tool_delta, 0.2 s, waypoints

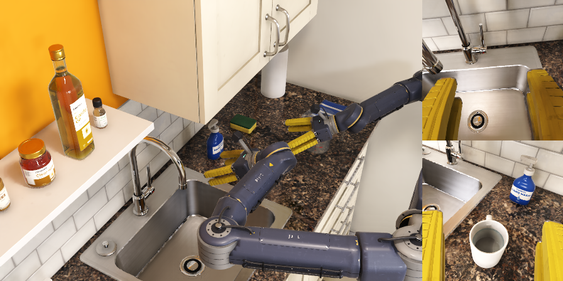R 238 1153 1442, -91 40 8, 9 0 100, 106. L -8 1103 1233, -74 51 43, 50 0 87, 81. Camera 1335, -1 63 78, 100 2 0

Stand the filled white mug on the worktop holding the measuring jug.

done
